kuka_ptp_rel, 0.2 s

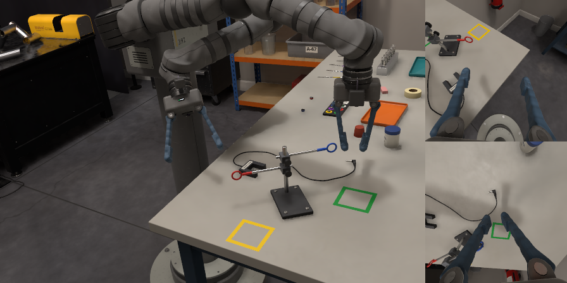R joints 103 -23 137 44 22 84 -143, 707 -162 87, 1 -5 -100, 94 35 -1, 25. L joints 86 -24 -104 94 -164 85 50, 357 -352 84, 50 -48 -72, -79 -60 -15, 124. Camera 1012 -1060 617, -56 68 -47, 80 58 -12

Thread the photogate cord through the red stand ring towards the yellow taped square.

R: PTP_REL {A1 -1.52, A2 -0.17, A3 -0.12, A4 -0.34, A5 0.76, A6 -1.93, A7 0.43}
